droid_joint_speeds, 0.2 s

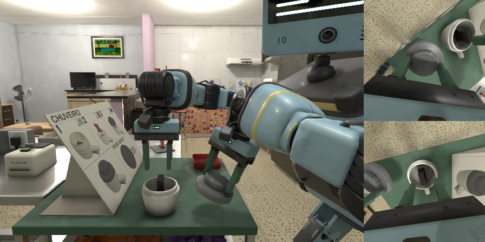R joints 126 0 -86 54 93 -98 -25, 597 6 127, 0 -1 -100, 98 -17 0, 46. L joints 117 29 -79 123 76 -94 123, 448 60 100, 32 -11 -94, 47 -84 26, 67. Torso joints 392. Base. Camera 636 539 341, -19 -97 -18, -98 19 0

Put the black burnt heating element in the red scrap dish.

[-0.07, 0.05, -0.01, 0.13, -0.04, 0.05, 0.07, 0.58, 0.00, 0.00, 0.00, 0.00, 0.00, 0.00, 0.00, 0.48, 0.000, 0.000, 0.000, 0.00]
